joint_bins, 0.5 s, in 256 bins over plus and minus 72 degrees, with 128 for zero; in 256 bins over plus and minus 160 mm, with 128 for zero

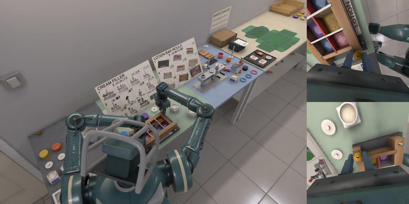R joints 102 44 -102 81 -81 88 104, 535 -267 73, 0 1 -100, -93 -38 0, 28. L joints 111 -2 -101 101 -71 75 -2, 318 -90 74, 0 0 -100, -98 17 0, 26. Torso joints 251. Base. Camera -265 -69 1056, 67 -12 -73, -22 -97 -5

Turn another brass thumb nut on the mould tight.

128 128 128 128 128 128 128 89 128 128 128 128 128 128 128 48 128 128 128 128
